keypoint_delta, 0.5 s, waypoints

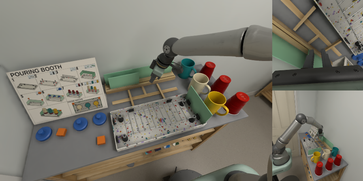R 85 522 497, -28 95 11, -37 0 -93, 19. Base. Camera 682, -1 78 62, 100 1 0

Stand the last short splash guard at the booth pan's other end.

R392504580434483455477483451 B500500500
